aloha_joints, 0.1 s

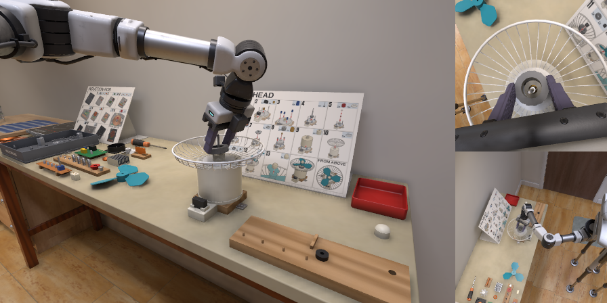R joints -38 103 100 95 100 98 -130, 799 27 958, 13 47 -87, 97 -26 0, 51. Torso joints 660. Base. Camera 314 -320 1140, 79 52 -32, 54 -84 -3
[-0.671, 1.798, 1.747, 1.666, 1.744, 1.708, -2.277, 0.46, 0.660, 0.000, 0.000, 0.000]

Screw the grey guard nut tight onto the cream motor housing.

[-0.671, 1.792, 1.750, 1.671, 1.748, 1.702, -2.286, 0.37, 0.660, 0.000, 0.000, 0.000]
